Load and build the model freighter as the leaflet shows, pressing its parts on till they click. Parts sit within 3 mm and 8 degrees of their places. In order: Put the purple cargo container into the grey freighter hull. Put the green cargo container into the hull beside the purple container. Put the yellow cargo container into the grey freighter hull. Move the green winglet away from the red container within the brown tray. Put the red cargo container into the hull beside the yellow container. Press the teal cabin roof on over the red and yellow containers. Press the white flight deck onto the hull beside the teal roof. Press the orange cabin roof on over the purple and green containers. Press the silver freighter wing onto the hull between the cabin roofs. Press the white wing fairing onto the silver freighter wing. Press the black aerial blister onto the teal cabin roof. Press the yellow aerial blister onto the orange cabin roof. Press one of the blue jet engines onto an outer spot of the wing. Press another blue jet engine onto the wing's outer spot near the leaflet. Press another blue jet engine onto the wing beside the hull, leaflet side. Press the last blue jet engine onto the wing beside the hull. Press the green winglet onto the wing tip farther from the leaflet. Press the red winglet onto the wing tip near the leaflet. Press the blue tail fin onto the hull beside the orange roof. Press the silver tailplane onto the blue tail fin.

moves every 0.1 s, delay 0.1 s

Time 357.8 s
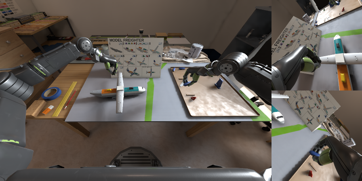C549 R576595349500600501470499595011t514532624i523558626m506560625r490543556l478542551e629559265 L465594371500600499416500445000t515459624i524450625m506450625r490459560l478460555e400554299 E500549

R438498484500505500500 L510518533502502500500
R437498483500505501500 L504521518
R437498483500504501500 L500519506
R437498484500504500500 L498512500
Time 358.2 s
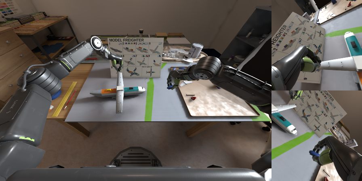C549 R549595342499600501477498597011t514532624i523558626m506560625r490543556l478542551e620564280 L469601386500600499415500448000t515459624i524450625m506450625r490459560l478460555e416558308 E500549

R437499484500505500500e452505547
R437499484500505500500
R438499484500505500500
R437499483500505500500i499494498e435499535
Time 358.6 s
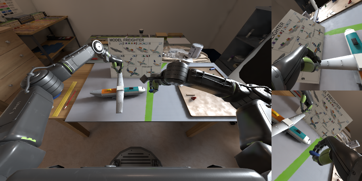C549 R522595335499600502484498599011t514532624i523558626m506560625r490543556l478542551e600567300 L469604386500600500415500448000t515459624i524450625m506450625r490459560l478460555e416559308 E500549

R437499483500505500500e436482530
R438498483500505500500e436466524
R440499484501504500500e439457517
R451506487501503500500e446474508
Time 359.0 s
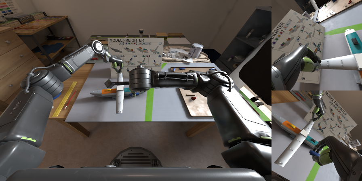C549 R494596328499600502492498600012t514532624i523558626m506560625r490543556l478542551e572560313 L469605386500600500415501448000t515459624i524450625m506450625r490459560l478460555e416560308 E500549

R465515490500503501500e461499502
R481520494e480509500
R494520497
R500512499
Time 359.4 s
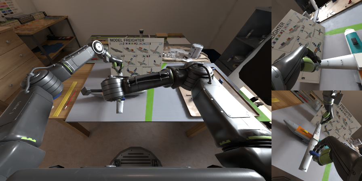C549 R478602324500600502496498600011t514532624i523558626m506560625r490543556l478542551e554555315 L470605386500600500415501448000t515459624i524450625m506450625r490459560l478460555e417560308 E500549

hold
hold
hold
L501499499
hold
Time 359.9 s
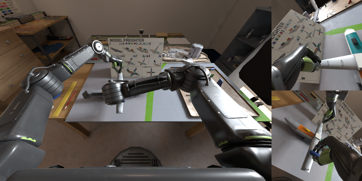C549 R477605324499600502496498600011t514532624i523558626m506560625r490543556l478542551e554557315 L470605386500600500415501448000t515459624i524450625m506450625r490459560l478460555e416560308 E500549

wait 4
R502499499 L502498499
R503499499
hold
hold
hold
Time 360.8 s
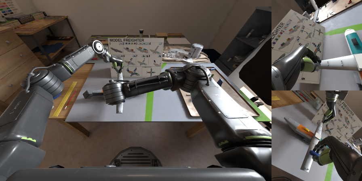C549 R478605323499600502496498600011t514532624i523558626m506560625r490543556l478542551e554557315 L470604386500600500415501448000t515459624i524450625m506450625r490459560l478460555e416560308 E500549

R501500500
R501502500
hold
hold
hold
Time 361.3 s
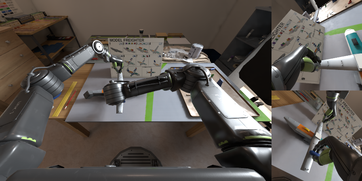C549 R478606324499600502496498600011t514532624i523558626m506560625r490543556l478542551e554557315 L470604386500600500415501448000t515459624i524450625m506450625r490459560l478460555e416560308 E500549

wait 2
R500500499499499500500 L502502498
R500501500498499500500 L503505498
R501501500 L503507498
R502501500 L502507499
R502502500 L501507499
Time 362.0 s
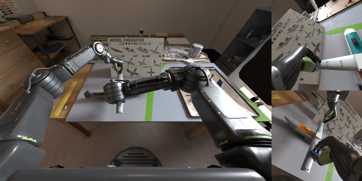C549 R478606324499600500495500600011t514532624i523558626m506560625r490543556l478542551e555558315 L470607386500600500415501448000t515459624i523450625m506450625r490459560l478460555e417561308 E500549

R502502500 L501506499
R502501500 L501503499
R502501500 L501500499
R501502500
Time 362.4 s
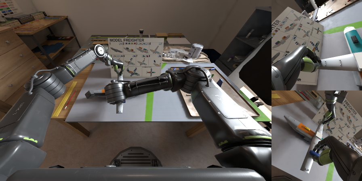C549 R478607324499600500495500600012t514532624i523558626m506560625r490543556l478542551e555558315 L471610386501600500415501448000t515459624i524450625m506450625r490459560l478460555e417562307 E500549

hold
R501501499
hold
R500501499
hold
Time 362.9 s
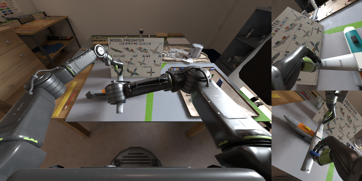C549 R478608325499600500495500600012t514532624i523558626m506560625r490543556l478542551e555559315 L471610386500600500415501448000t515459624i524450625m506450625r490459560l478460555e417562308 E500549

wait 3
Rt500506498i500497499m500498499
Rt501500500i500499500m500499500
Rt500498500i500502500m500502500
Rt500496500i500505500m500504500
Rt500494500i500509500m500507500r500499502l500499501
Rt501495500m500506500r500500504l501498505
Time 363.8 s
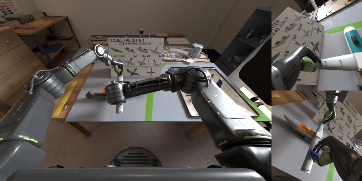C549 R478608324499600500495500600019t514529625i524562626m506563625r490543556l478542551e555559315 L471610386500600500415501448000t515459624i524450625m506450625r490459560l478460555e417562308 E500549

Rt501499500i500504500m500503500r500499504l501499504
Rr500497504l501498504
R501496499i500499500r500498504l500499504
R500492499r500499505l500500504
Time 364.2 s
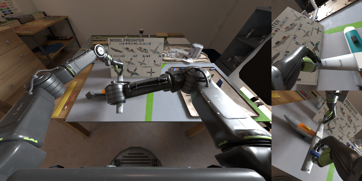C549 R478608324499600500495500600026t515526625i524567626m506567625r490540562l479539556e555559315 L471610386500600500415501448000t515459624i524450625m506450625r490459560l478460555e417562308 E500549

R500490499500498499500
R498491498500497499500
R497492498500496500500
R498493498500496500500
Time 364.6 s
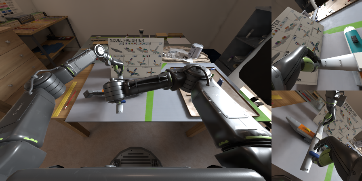C549 R477605324500600500492500600025t515526625i524566626m506567625r490540566l478539559e555557315 L471610386500600500415501448000t515459624i524450625m506450625r490459560l478460555e417562308 E500549

R499495499
R500497499500499500500
hold
hold
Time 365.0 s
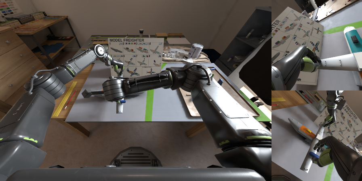C549 R477603324500600500489500599025t515526625i524566626m506567625r490540566l478539559e555556315 L471610386500600500415501448000t515459624i524450625m506450625r490459560l478460555e417562307 E500549

Rt500506500i500494500m500495500
hold
Rt500505500i500493500m500495500
Rt500505500i500494500m500495500
Rt500505500i500494500m500495500
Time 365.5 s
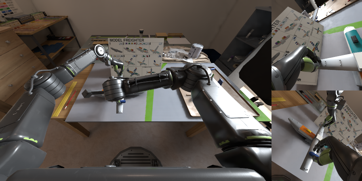C549 R477603324500600500489500599014t515532625i524560626m506562625r490540566l478539559e555556315 L471610386500600500415501448000t515459624i524450625m506450625r490459560l478460555e417562308 E500549

Rt500505500i500493500m500495500
Rt500505500i500494499m500495500
Rt500505500m500495500
R501500499t500505500m500495500 L501500499
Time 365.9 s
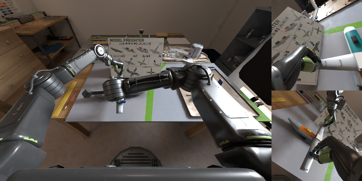C549 R477604324500600500489500599001t515538625i524552626m506556625r490540566l478539559e555556315 L471610386500600500415501448000t515459624i524450625m506450625r490459560l478460555e417562308 E500549

R501502499t500504499i500498500m500498499 L501501499
R501504499t501509497i499495499m500497498r500500498l501500499 L502502499
R501504499t502515494i498492497m500494497r500500497l501500497 Lt501491497i499504499m500504498
R501504499t502513495i498493497r500500497 L501503499t502485494i498507497m499507496r500499499l500499499
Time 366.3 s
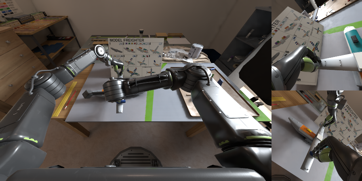C549 R477605324500600500489500599000t515542624i524550626m506552624r490540565l479539559e555557315 L471610386501600501415501448000t515459624i523450625m506450625r490459560l478460555e417563308 E500549

R501506499t501503499i499498499m500499500r500500497l501500497 L501506499t502483494i498508497m499507496r500499498l500499498
R501508499t500502499i499499499r500500497 L501507499t502484494r500499497
R501511499t501505498i498496499m500499500l500501498 L501510500l500499498
R501514498i499495499r500501499 L501512500r499499498l500499498
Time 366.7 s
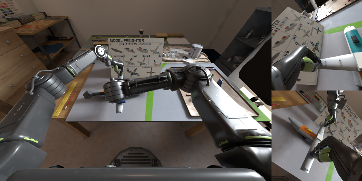C549 R476605325500600501489499599000t515542624i524550625m506550623r490540561l479539555e555558316 L471610387501600501415501448000t515457624i524451625m505452624r490458558l478459553e417563308 E500549

R502517498 L501515500
R502517498l500500501 L501516500
hold
R502514499r500500501 L501514500
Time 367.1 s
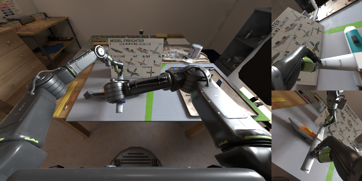C549 R476606326499600502489498599000t515542624i524549625m506550623r490541560l479540554e555558316 L471610388501600501415501447000t515457624i524451625m505452624r490457556l478458551e418563309 E500549

R502509499e500500500 L501510500
R502502498t501505498i499497499m500501501 L501504500
R502494498t500499499i500503500m500505502r500500502l500500502 L501497500e498493500
R502487499t500493501i500509501m500509502r500500504l501498503 L501494500e499493501
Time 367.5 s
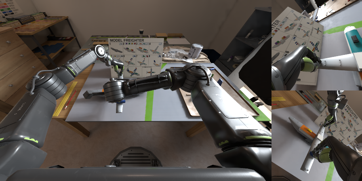C549 R476605325500600501489499599000t515542624i524549625m506551623r490541561l479540555e555557316 L471610387501600500415501448000t515457624i524451625m505452624r490457556l478458551e418563309 E500549

R501481499t500491501i500511501m500509502r500500505 Lt502486494
R501482497i500511500m500506501r500500502l500499502 L501496497
R500487498i500507499r500500501
R500493499
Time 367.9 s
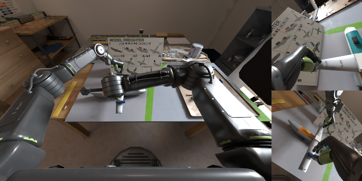C549 R477599324500600500489500599010t515534624i524558626m506560626r491541566l479538558e555553315 L471609386500600500415500448000t515456624i524451625m505452624r490457556l478458551e417561308 E500549

Ri500501500
hold
Lt501489496i498505498m500505498r500499498l500500499
Lt500498499i499501499m501501499l500499498
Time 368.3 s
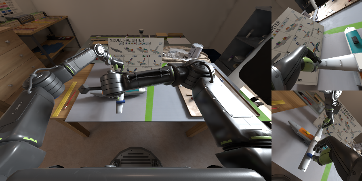C549 R476598324500600500489500599013t515533624i524561626m506561626r491540566l478539559e554553315 L471609386500600500415501448000t515456623i524451625m505452624r490457556l478458551e417561308 E500549

R501499499 Lt500499500m501500500r500500501l501500500
L501499499t500499499i500501500r500501503l501501503
Lr500501504l501502504
Lm499501499r500501503
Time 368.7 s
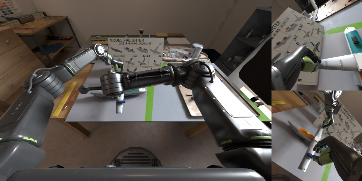C549 R477598324500600500489500599013t515533624i524561626m506561626r491540566l478539559e554553315 L471609386500600500415501448000t515458624i524449626m506450625r490458557l478458552e417561308 E500549

R501496499t500494500i500505500m500505500 L501493499i499502499
R501492499 L501484499
R501492499t500496500 L494473499r500500501l501500501
R501495499 L482466499
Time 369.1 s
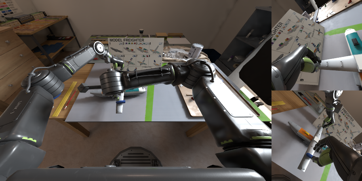C549 R477596324500600500489500599022t515528624i524565626m506565626r491540566l478539559e555552315 L471604386500600500415501448000t515459624i524450625m505451625r490458560l478459554e417560308 E500549

L469472498
L457486499
L458496499t501497500m501501500
L468499499
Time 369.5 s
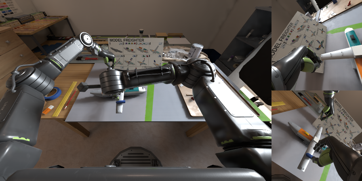C549 R477595324500600500489500599024t515527624i524566626m506566626r491540566l478539559e555551315 L455595386501600501415501448000t515459624i524450625m505450625r490458560l479460555e411555306 E500549

L483499499
L494499499t500497499
hold
hold
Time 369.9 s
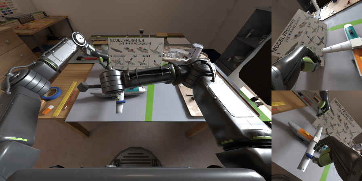C549 R477595324500600500489500599024t515527624i524566626m506566626r491540566l478539559e555551315 L448595386501600500415501448000t515458624i524450625m506450625r490458560l479460555e408556304 E500549

hold
B501497502
B503489508
B506478517
B509466526
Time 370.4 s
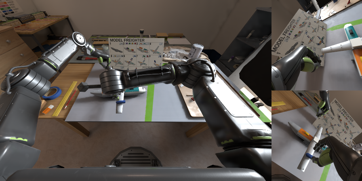C549 R477595324501600500489500599024t515527624i524566626m506566626r491540566l478539559e556551315 L449595386501600500415501448000t515458624i524450625m506450625r490458560l479460555e409556304 E500549

B512456533
B514449539
B516444543
B517440546
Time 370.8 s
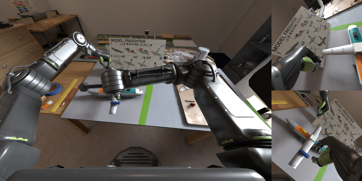C549 R477595324500600500489500599024t515527624i524566626m506566626r491540566l478539559e556552315 L449595387500600500415501448000t515458624i524450625m506450625r490458560l479460555e409556304 E500549

B518439547
B518440546
B516444544
B514449540
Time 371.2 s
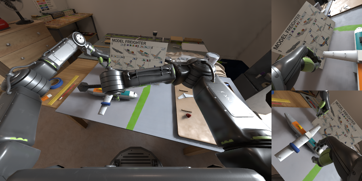C549 R477595324500600500489500599024t515527624i524566626m506566626r491540566l478539559e554551315 L448595386500600500415501448000t515458624i524450625m506450625r490458560l479460555e408556304 E500549

B512457533
B509466526
B506477518
B503488509
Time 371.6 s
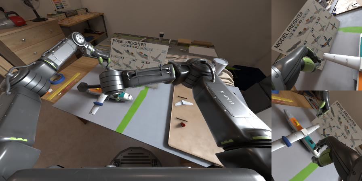C550 R476595324500600500488500599024t515527624i524566626m506566626r491540566l478539559e553551315 L448595386500600500415500448000t515458624i524450625m506450625r490458560l479460555e407556304 E500549

hold
hold
hold
hold
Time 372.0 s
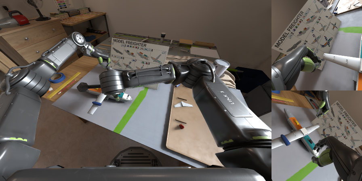C549 R477595324500600500488500599024t515527624i524566626m506566626r491540566l478539559e555551315 L448595386501600500415501448000t515458624i524450625m506450625r490458560l479460555e408556304 E500549

hold
R512499500
R523499501
R536499503500501500500
